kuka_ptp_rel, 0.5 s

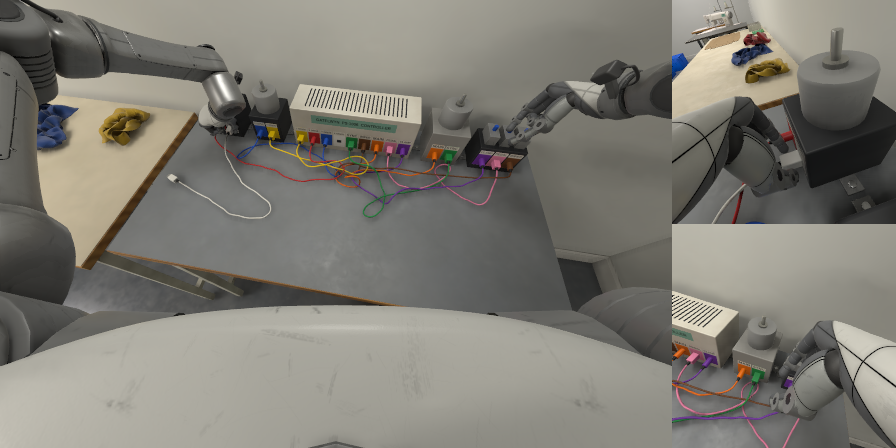R joints 111 108 -120 116 -94 35 -126, 529 -395 1047, 9 33 -94, 96 -26 0, 13, tips 15 30 134, 17 71 135, 7 47 80, -11 43 71. L joints 89 50 -112 72 -116 65 -36, 759 364 868, 38 -5 -92, -14 -99 0, 13, tips 15 -30 134, 16 -72 136, 7 -46 76, -11 -44 71. Torso joints 710. Base. Head 0 62. Camera 120 -1 1389, 47 0 -88, 0 -100 0

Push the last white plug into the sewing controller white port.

R: GRIP(13.1)
L: PTP_REL {A1 3.71, A2 4.78, A3 -1.08, A4 8.92, A5 -0.44, A6 2.60, A7 2.68}
L: GRIP(12.9)
L: SET_middle({middle_x 0.5, middle_y -0.3, middle_z 2.4})
